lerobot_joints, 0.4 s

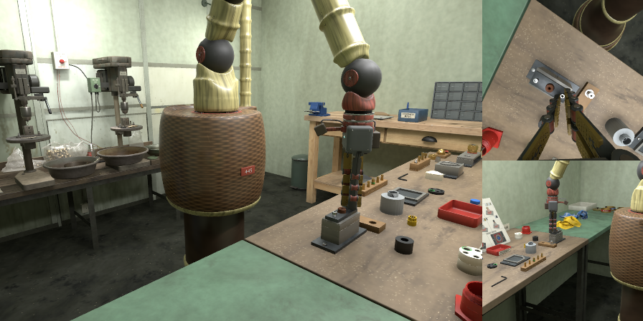R joints 2 26 39 85 0 29 -41, 595 -24 906, 1 0 -100, -62 78 -1, 9. Torso joints 338. Base. Camera 963 -682 1174, -74 63 -23, 65 76 -1
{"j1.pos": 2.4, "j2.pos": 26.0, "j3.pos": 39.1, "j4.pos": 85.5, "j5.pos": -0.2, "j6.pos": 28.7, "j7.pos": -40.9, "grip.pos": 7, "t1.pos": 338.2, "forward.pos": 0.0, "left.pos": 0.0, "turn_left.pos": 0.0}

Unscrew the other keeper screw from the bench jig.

{"j1.pos": 2.3, "j2.pos": 25.4, "j3.pos": 39.5, "j4.pos": 86.2, "j5.pos": 0.5, "j6.pos": 28.3, "j7.pos": -97.2, "grip.pos": 5, "t1.pos": 338.2, "forward.pos": 0.1, "left.pos": 0.1, "turn_left.pos": 0.0}
